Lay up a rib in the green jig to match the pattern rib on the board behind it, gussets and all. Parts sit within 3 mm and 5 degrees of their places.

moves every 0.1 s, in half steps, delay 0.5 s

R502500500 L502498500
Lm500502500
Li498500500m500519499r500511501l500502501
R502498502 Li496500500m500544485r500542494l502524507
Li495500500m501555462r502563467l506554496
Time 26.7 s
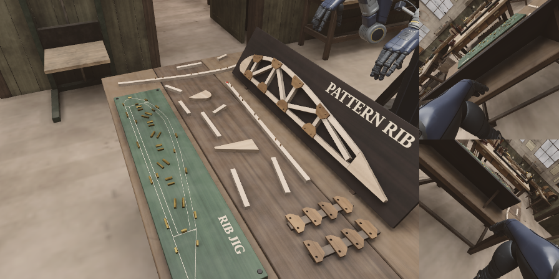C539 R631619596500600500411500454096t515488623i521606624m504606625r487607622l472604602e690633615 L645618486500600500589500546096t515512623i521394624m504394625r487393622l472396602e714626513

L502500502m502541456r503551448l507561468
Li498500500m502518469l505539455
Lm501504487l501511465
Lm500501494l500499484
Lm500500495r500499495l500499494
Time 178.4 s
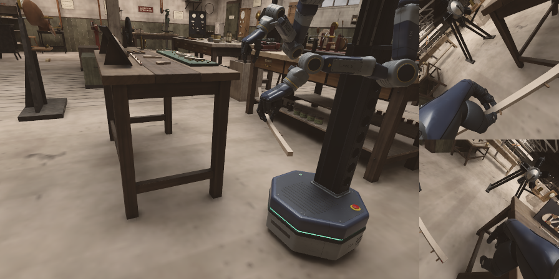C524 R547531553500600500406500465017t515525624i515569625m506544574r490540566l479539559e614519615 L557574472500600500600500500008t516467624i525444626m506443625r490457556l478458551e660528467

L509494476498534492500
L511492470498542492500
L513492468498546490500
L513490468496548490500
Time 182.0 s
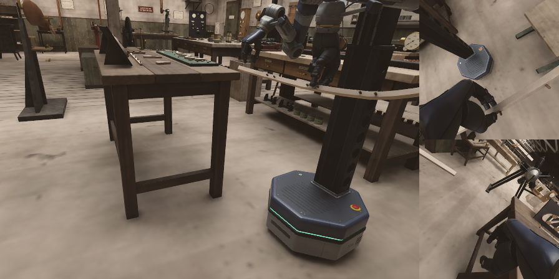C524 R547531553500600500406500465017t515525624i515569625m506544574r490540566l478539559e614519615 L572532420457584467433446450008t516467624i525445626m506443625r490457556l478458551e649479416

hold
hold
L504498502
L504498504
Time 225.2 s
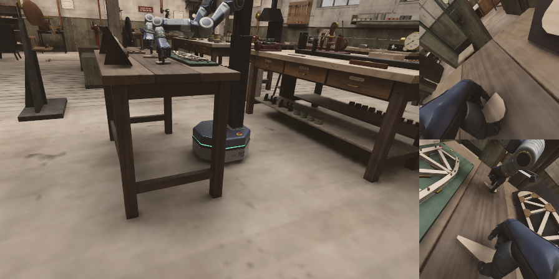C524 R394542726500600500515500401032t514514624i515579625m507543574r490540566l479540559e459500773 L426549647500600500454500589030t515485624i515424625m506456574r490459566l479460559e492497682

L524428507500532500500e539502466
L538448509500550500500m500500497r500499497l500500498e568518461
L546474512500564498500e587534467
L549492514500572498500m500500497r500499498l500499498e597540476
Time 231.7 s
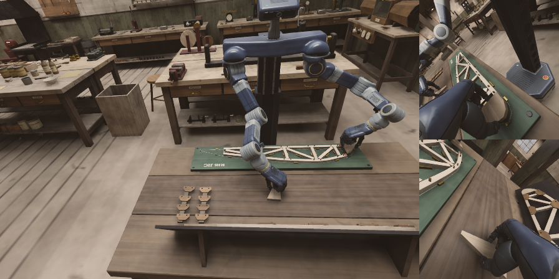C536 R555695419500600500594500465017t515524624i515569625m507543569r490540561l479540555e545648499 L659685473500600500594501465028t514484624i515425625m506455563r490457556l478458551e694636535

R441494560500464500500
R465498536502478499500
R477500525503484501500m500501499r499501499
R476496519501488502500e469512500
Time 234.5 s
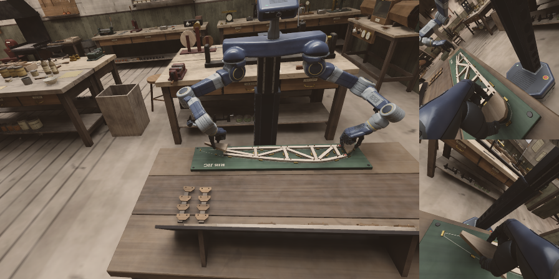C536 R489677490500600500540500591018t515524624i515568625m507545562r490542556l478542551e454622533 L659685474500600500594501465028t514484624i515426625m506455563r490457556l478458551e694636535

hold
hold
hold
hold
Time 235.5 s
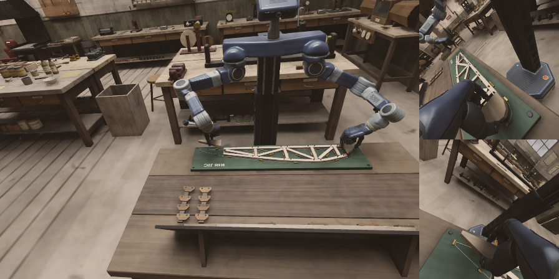C536 R483676495500600500528500596018t515524624i515568625m507545562r490542556l478542551e452614537 L659685473500600500594500465028t514484624i515426625m506455563r490457556l478458551e694636535

R506532499e502486483 L506520499500498500500
R506538499500498500500e503486480 L502518499
R506532499e502484483 L494512501
R504518500e502490487 L495510503
Re501498497 L497512504t502486498i502514497
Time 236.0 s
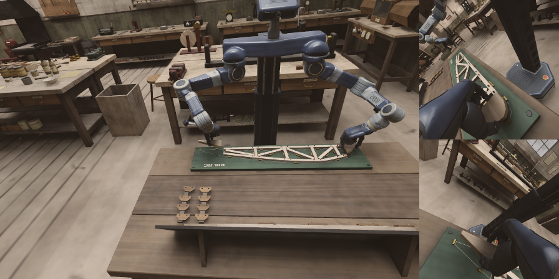C536 R483677495500600500528500596018t515524624i515568625m507545562r490542556l478542551e452615536 L660685473500600500594500465028t514484624i515426625m506455563r490457556l478458551e694636535

R499500503 L499508503t501495500i501505500
Lt500501500i500499500
L501500502t500502500i500498500
Lt500503500i500497500
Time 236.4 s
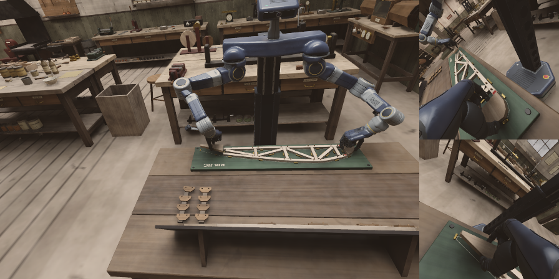C536 R485685494500600500527500596018t515524624i515568625m507545562r490542556l478542551e452611533 L659689473500600501594501466028t514484624i515426625m506455563r490457556l478458551e694637535

Lt500504500i500496500
Lt500504500i500494500m500501505r500502503l501502504
Lt500502500m500502507r500501503l500501503
Lm500502508r500502507l501502506
Lm500500506r500500504l500501503
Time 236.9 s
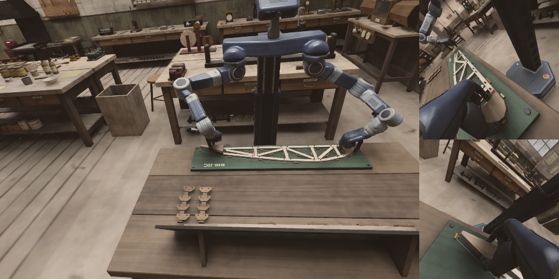C536 R485685494500600500527500596018t515524624i515568625m507545562r490542556l478542551e452611533 L659690473500600500594501466031t515486624i515424625m506455563r490457556l478458551e693638535

L499496503m500499504r500500504l500500502
L499482503r500500502l500500502
L501466502r500500502
L501454502m500500501r500500502e512478496
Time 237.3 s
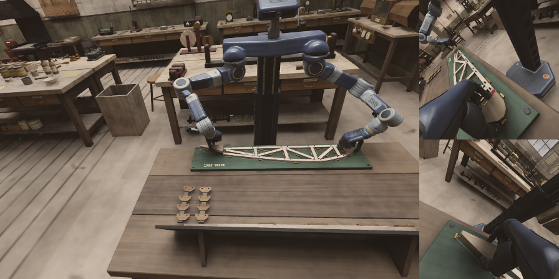C536 R485685494500600500527500596018t515524624i515568625m507545562r490542556l478542551e452611533 L659691473500600501594500466037t515489624i515419625m506456566r490458558l478459552e693638535

L499448503l501500502e513474495
L499452503r500501501
L500464500r500501501
L500482500
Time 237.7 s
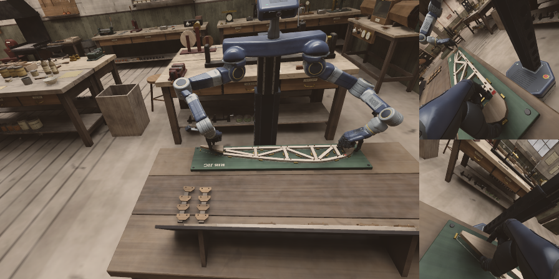C536 R485685494500600500527500596018t515524624i515568625m507545562r490542556l478542551e452611533 L659689473500600500594500466038t515490624i515417625m506456573r490459563l478460557e693637535

hold
hold
R496510502 L513496495499492498500
R492520502500498500500 L531492486499480498500t500501500i500499500
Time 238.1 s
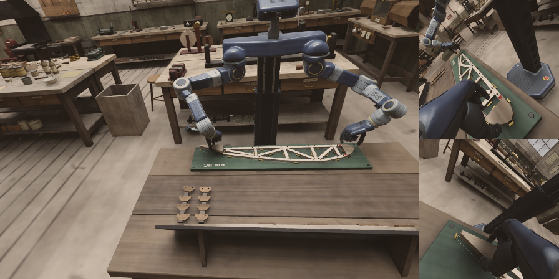C536 R485685494500600500527500596018t515524624i515568625m507545562r490542556l478542551e452611533 L659679473500600500594500466038t515490624i515417625m506456574r490459566l479461559e696633535

R498518501 L557488471500462500500
R505510502 L579484457498448501500t500503500i500497500e507484505
R505510502 L598478447498438501500e510476502
R503512501t501513497i502487496 L607476442500432500500t500503500i500497500e509476495
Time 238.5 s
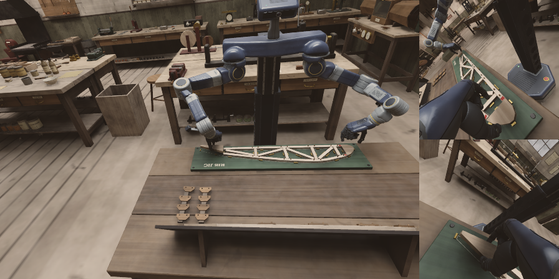C536 R485685494500600500527500596018t515524624i515568625m507545562r490542556l478542551e452611533 L659677473500600500594500466038t515490624i515417625m506456574r490460566l479461560e696632534

R501508502t500504499i500495499 L608476439499430498500e507478487
Rt500499500i500501500 L608474439499428498500t500503500i500497500e507476483
R499500503t500498500i500502500 L608474439499428498500e504476478
Rt500497500i500503500 L606476440499430498500t500503500i500497500e503474471
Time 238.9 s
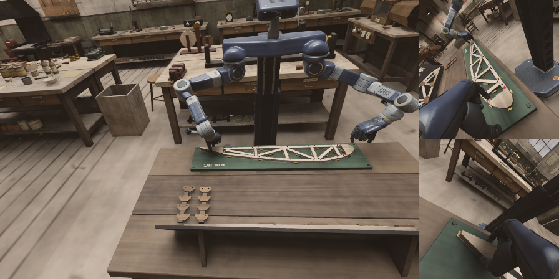C536 R484688494500600501526500597018t515524624i515568625m507545562r490542556l478542551e453613532 L671674466500600500600500492040t515491624i515416625m506456574r490460566l479461560e697630535

Rt500496500i500504500 L594478447499438498500e502472470
Rt500496500i500505500m500499505r500500503l500499504 L577480458499450498500
Rt500498500m500498507r500499504l500499503 L551486471498466496500
R499498503m500498508r500500505l501498506 L527492483498480496500
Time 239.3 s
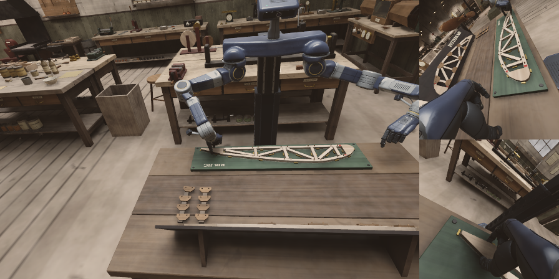C536 R485690494500600500526500597019t515523624i515569625m507545562r490542556l478542551e453614532 L694669453499600500590500543044t515494624i515413625m506456574r490460566l479461560e699625533

R499484503m500500506r500500504l500500503 L512496494499490498500
R498468501m500500505r500500503l500500503e497480499
R498454501r500500502l500500502e495460498 L499498503
R498446501r500500502e495444496
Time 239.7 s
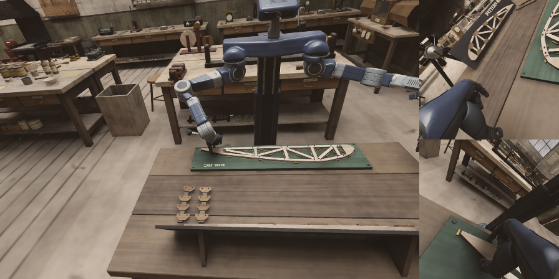C536 R485690494500600500526500597025t515519624i515574625m507545563r490542557l478541551e453614532 L715665441499600500562500578048t515496624i515410625m506456574r490460566l479461560e699619527

R499454503e499452494
R499468503499498498500l501500501
R499484503r500499501
R498494501500500500500
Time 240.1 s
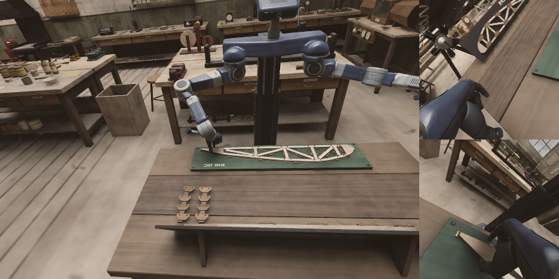C536 R485687494500600501526500597026t515518624i515576625m507543572r490542562l478540557e453612532 L719664439500600500554500584048t515496624i515410625m506456574r490460566l479461560e699618525

Rr500499501l500499501
Rr500499501
B500500499
B500498494
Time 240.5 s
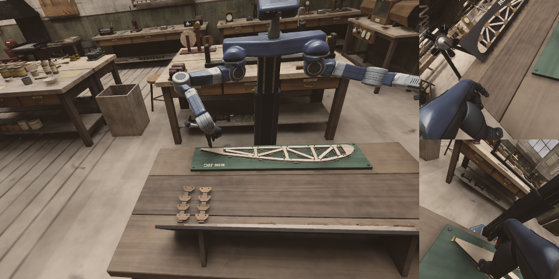C536 R485677494500600500526500597026t515518624i515576625m507543574r490542564l478540558e452603532 L719664439500600500554500584048t515496624i515410625m506456574r490460566l479461560e699618526

B501494484
R497500504 B502490472
B502486460
B502483450
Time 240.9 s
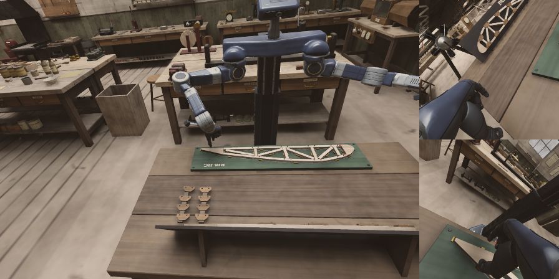C536 R485677494500600500526500597026t515518624i515576625m507543574r490541566l478539559e452603532 L719664439500600500554500584048t515496624i515410625m506456574r490460566l479461560e699618526

B502480441
B502478434
B503476429
B503474425
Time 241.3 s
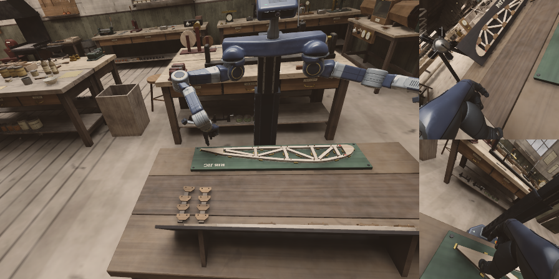C536 R480676499500600500530500595026t515518624i515576625m507543574r490540566l478539560e448603538 L711664432500600500558500582048t515496624i515410625m506456574r490460566l479461560e694618520

B503473422
B502474422
B502475425
B503476429
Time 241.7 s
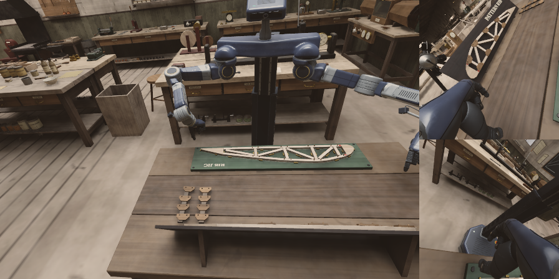C536 R460677517500600500546500589026t515518624i515576625m507543574r490540566l478539560e436603561 L677664411500600500571500570048t515496624i515410625m506456574r490460566l479461560e676618501

B503477434
B502480441
B502483450
B502487460
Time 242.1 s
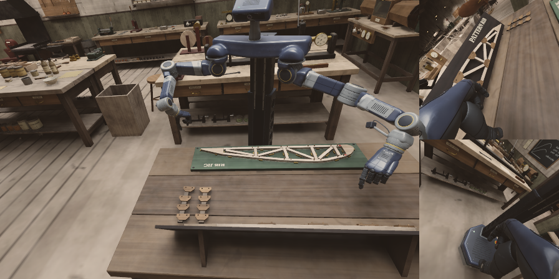C536 R442677542500600500563500578026t515518624i515576625m507543574r490540566l478539560e426603594 L632664395500600500584500554048t515496624i515410625m506456574r490460566l479461560e646618480

B501490471
B501494483
B501498492
B504499488
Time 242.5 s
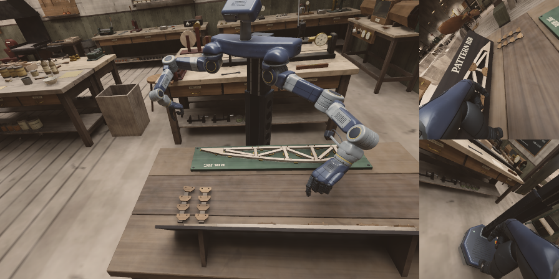C536 R428677574500600500579500561026t515518624i515576625m507543574r490540566l478539560e425603625 L579664388500600500594500534048t515496624i515410625m506456574r490460566l479461560e616618469

B508497474
B513494457
B517491445
B521490437
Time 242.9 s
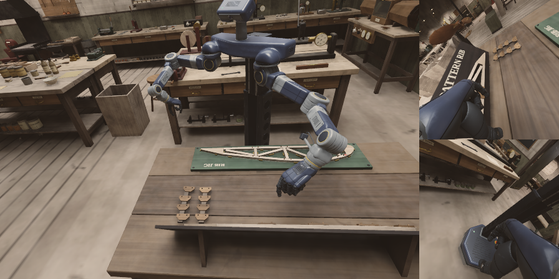C536 R424677588500600500584500554026t515518624i515576625m507543574r490540566l478539560e426603639 L559664389500600500597500525048t515496624i515410625m506456574r490460566l479461560e602618466

B521490433
B520490434
B518491441
B515493451
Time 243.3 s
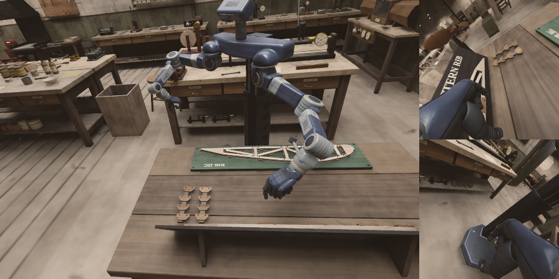C536 R424676594500600500587500549026t515518624i515576625m507543574r490540566l478539560e427603646 L546664387499600500598501520048t515496624i515410625m506456574r490460566l479461560e590618460

B511495465
B506497482
hold
hold
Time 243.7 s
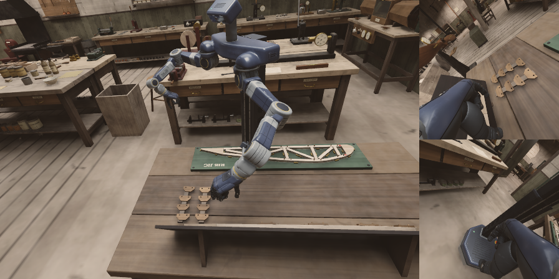C536 R417677617500600500596500529026t515518624i515576625m507543574r490540566l478539560e433603665 L492664389500600500600500498048t515496624i515410625m506456574r490460566l479461560e556618451

hold
hold
hold
hold
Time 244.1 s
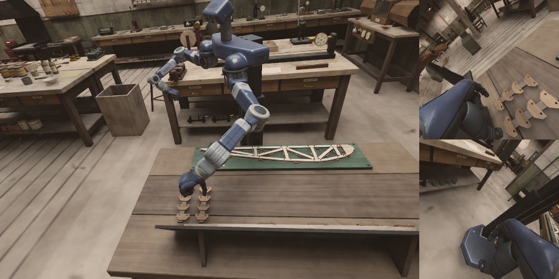C536 R417677630500600500598500518026t515518624i515576625m507543574r490540566l478539560e438603676 L467664394500600500599500487048t515496624i515410625m506456574r490460566l479461560e537618449

hold
hold
L503500501
L504514500
